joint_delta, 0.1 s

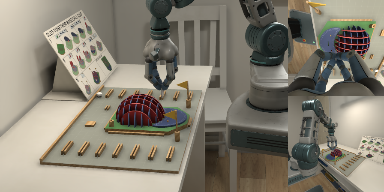R joints 72 -114 14 104 7 63 68, 399 62 898, 2 -6 -100, 84 -55 5, 5, tips 0 -12 156, 11 0 156, 0 12 156, -11 0 157. Torso joints 504. Base. Camera -162 1407 1426, 39 -84 -36, -91 -41 -5

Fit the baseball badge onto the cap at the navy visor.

R527446502558481446547495t500508496i485500491m500484491r516500491 T501 B500500500
